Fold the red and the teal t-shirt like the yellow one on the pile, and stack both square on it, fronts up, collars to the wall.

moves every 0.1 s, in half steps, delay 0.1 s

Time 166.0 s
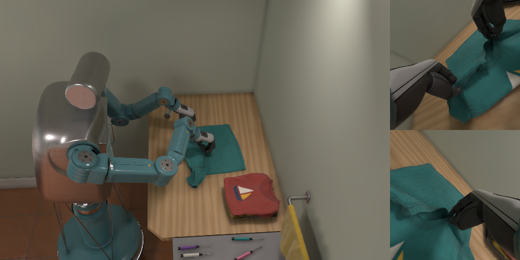C545 R517847571500600500598500521000t515544622i522556625m504554624e475796493 L495846610500600500402500482000t516458623i521444625m504444624e414837618

R485450494500496500500e514472487 L501462503500508500500
R485450494498494499500 L502460504500508500500
R483450493497494501500 L504458505500510500500
R482450492499494502500 L505460503500512500500
R480452491500492500500 L505462503500512500500
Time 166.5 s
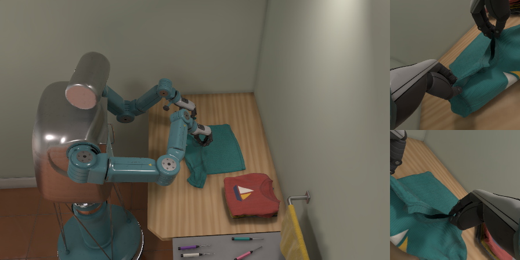C545 R513834569500600500597500525000t515544622i522556625m504554624e478789490 L496835611500600500401500490000t516458623i521444625m504444624e420834621

R480454491500492500500 L506462501500510500500
R480456491500492500500 L506462501500510500500
R479460493500492500500 L505466503500510500500
R479464493499494502500 L507470504500508500500
R481468494499494502500 L507474504500508500500
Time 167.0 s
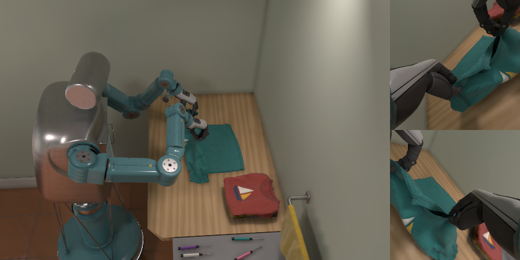C545 R507823567501600500595499532000t515544622i522556625m504554624e479785486 L497826611500600500400500499000t516458623i521444625m504444624e427829623

R485474494 L506476501500508500500
R491484495500498500500
hold
L500500500
hold
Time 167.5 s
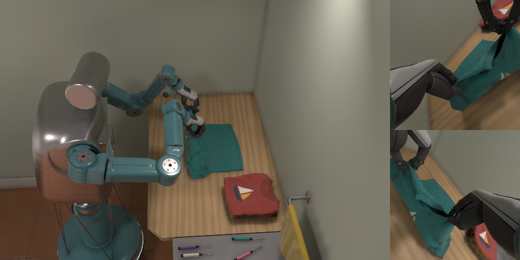C545 R505818565500600500594500534000t515544622i522556625m504554624e480784485 L498822611500600500400500504000t516458623i521444625m504444624e429827624

hold
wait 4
R491506499500498500500 L491504499
R480510498500496500500e501502494 L483508497500502500500
R474514497500496500500e501504491 L478512499500504500500
R474516497500496500500 L476514498e472508516
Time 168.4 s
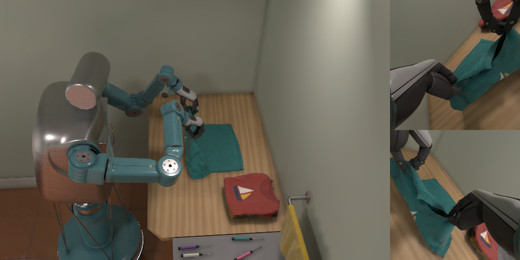C545 R502820565500600500593500536000t515544622i522556625m504554624e480784484 L496823611500600500400500504000t516458623i521444625m504444624e426829624

R471520497500496500500 L474516497500504500500e467504529
R468520496500494500500 L472518496e464502535
R466522495 L470520497499504502500e462502534
R465522496500494500500 L470520497499506502500e461506524
R465524496499494502500 L467520497500506500500
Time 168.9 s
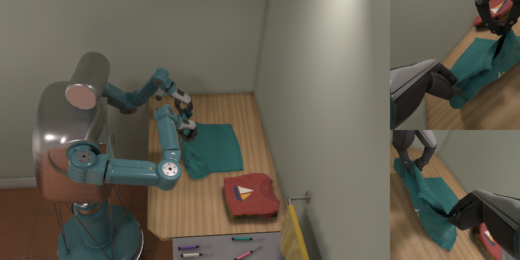C545 R494825564500600500592500539000t515544622i522556625m504554624e479788482 L489828610500600500400500508000t516458623i521444625m504444624e417830632

R465526496501494503500 L467522497500504500500
R464528495500494500500 L467524497500504500500
R464528495501494498500 L468524496500506500500
R464528495501494498500 L467524497501506498500
R462530494499494497500 L467526497500504496500
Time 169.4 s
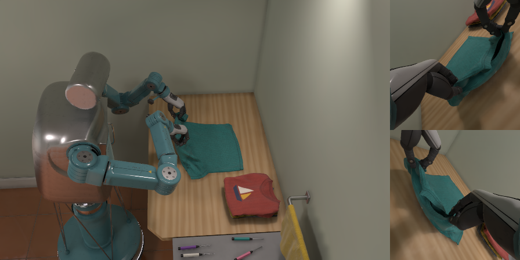C545 R485832563501600501590499544000t515544622i522556625m504554624e478793480 L480833609500600500401500513000t516458623i521444625m504444624e406834633

R463530497500494496500 L467526497500504496500
R464530498500492496500 L469526498500504496500
R467528497500492496500 L471526497500504496500
R468528496500494496500e496512500 L471526497502504497500
R470528497499496497500 L473524498502504497500
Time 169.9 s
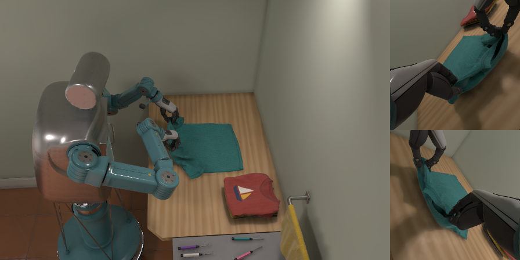C545 R476839562505600501587496550000t515544622i522556625m504554624e476798480 L472840609504600500401504516000t516458623i521444625m504444624e391836632

R471526497499494497500 L475524499499504497500
R474526497499494497500 L478524499499504497500
R476524498500496496500 L479522497502504497500
R479522497501496498500 L480518498502504497500
R480518498501496498500 L484516500
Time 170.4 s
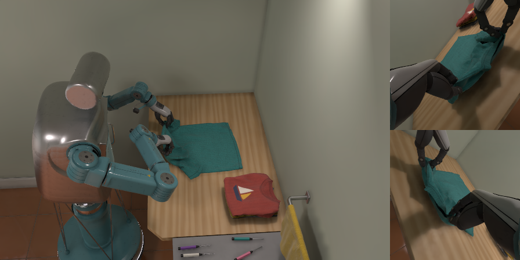C545 R469846562508600501584493553000t515544622i522556625m504554624e474802480 L466846608508600501402507520000t517458623i521444625m504444624e379836631

R489512499 L491510499
hold
L500500500
hold
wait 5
R497504501 L497506501501502498500
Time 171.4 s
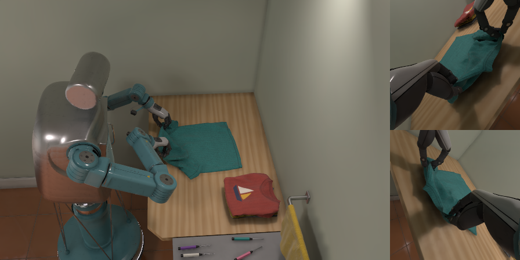C545 R467848561508600501583492555000t515544622i522556625m504554624e474803480 L465848608508600501402508520000t517458623i521444625m504444624e377836631

R495510501 L495510501
R493514500500498500500 L492514502500502500500
R491516499 L490516501
R491518499498498499500 L490518501500502500500
R492518502 L489520503
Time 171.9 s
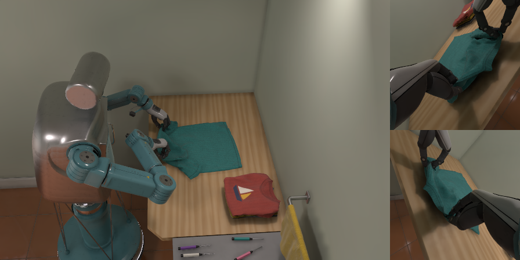C545 R465852561508600501583492556000t515544622i522556625m504554624e473805481 L463852608509600501403508522000t517458623i521444625m504444624e372835630

R492518502500498500500 L489520503498504499500
R490518501500498500500e498504503 L490518501
R492516502500498500500 L492514502500502500500
R494512503500498500500 L495512501
L496508500
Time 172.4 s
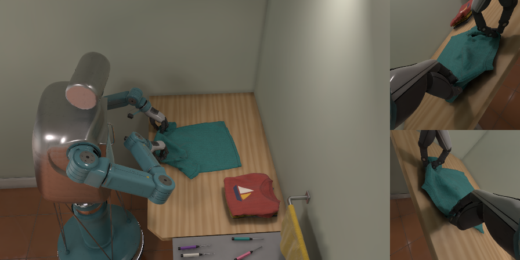C545 R463856562509600501582492557000t515544622i522556625m504554624e472807481 L461856609509600501403508524000t517458623i521444625m504444624e367834630

hold
L500500500
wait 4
Rt501509496i498491496m500498499 Lt500488495i499511496m500503499
Rt501500499i499497498m500502500 Lt499497498i500504498m500499500
Rt500491502i499504500m500506501 Lt499506500i500498499m500496501
Rt500489503i500505501m500507502 Lt499508501i500496500m500495501
Rt500488502i500506501 Lt499509502i500495501
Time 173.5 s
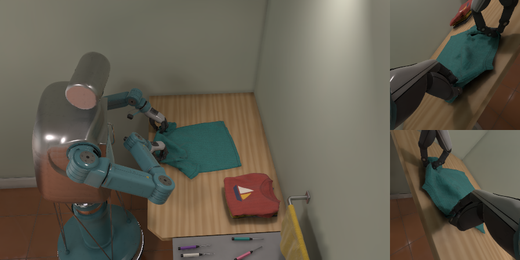C545 R463856562509600501582492557003t515540623i521557624m504557624e472807481 L460856609509600501403508524003t516461623i521444625m504442625e367833630

Rt500496501i500502501m500501501 Lt499505502i500497501
Rt500495500i500505500m500505500 Lt500506500i500495500m500496500
Rm500504500
Ri500503500
Rt501500500i501500500m499500500 Lt500501500i500499500m500499500
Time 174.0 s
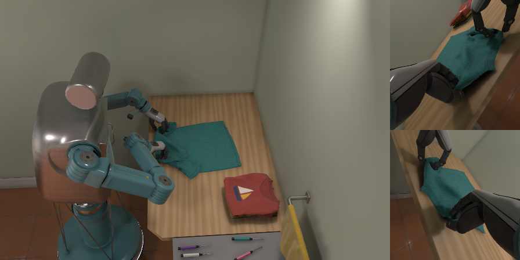C545 R463856562509600501582492557019t515530624i521564625m504564625e472807481 L460856609509600501403508524018t515470624i521436625m504437625e367833630

Rt500496500i500504500m500504500 Lt500504500i500496500m500495500
Li500496500
Rt500496500
hold
hold
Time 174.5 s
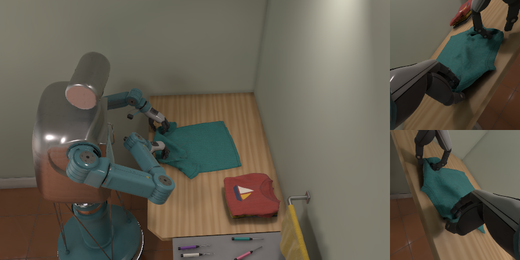C545 R463856562509600501582492557028t515526624i521568625m504568625e472807481 L460856609509600501403508524027t515474624i521432625m504432625e367833630

Lt500501500i500499500
R498490499t500497500i500502500m500503500 L501494503499502502500t500503500i500498500m500498500
R497472498t500499500i501500500m500501500 L504486505500504504500t500501500i500499500m500499500
R498460496t500494500i500505500m500506500 L507478508500506507500t500504500i500496500m500496500
R500460496t500499500i500502500m500501500 L507476508499506509500t500501500i500499500m500499500
R501464494t500495500i500505500m500504500 L507474511499504509500t500505500i500495500m500496500
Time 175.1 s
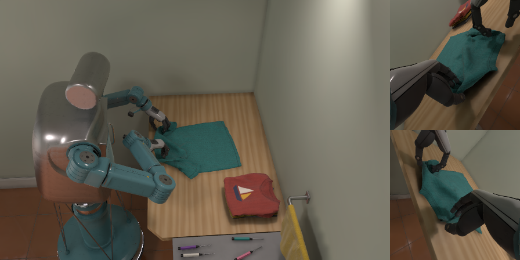C545 R462850561509600501582492557034t515522624i521571625m504572626e473805482 L461853610505600501404505527032t515477624i521429625m504429625e372833634

R504470493500502500500t501500500i499500500m500499500e508482498 L510476515499504509500t500501500i500499500m500499500e536496518
R507476488499504502500t500497500i500503500m500503500e508482493 L511476518499500506500t500504500i500497500m500497500e531496515
R513476485500504504500t500499500i500499500m500500499 L511476520499496502500t500501500i500499500m500499500e524496514
R519476479500504504500t500498500i500502500m500503500 L514476524500494500500t500502500i500498500m500498500e522494515
R524478474499504502500t500499500i501500500m500501500 L517476526500494500500i500499500e523494513
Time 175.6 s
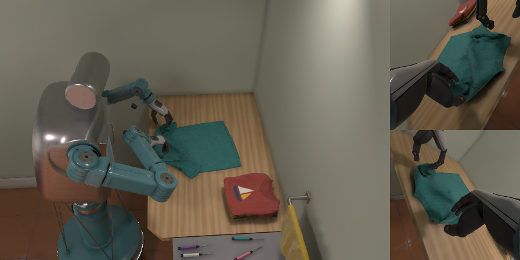C545 R464843559507600501583494555039t515520624i521574625m504574625e475801478 L463847615500600500404501527039t515480624i521426625m504426625e380831639

R530478469499504502500t500498500i500502500m500502500 L518478529500494500500t500502500i500499500
R536480465501504503500t500499500i500501500m500501500 L519478532500494500500
R543482460500506504500t500499500i500502500 L520478534500494500500i500499500m500499500
R548484456i500501500 L520480537500492500500
R552486454499504502500t500499500m500501500 L524482539
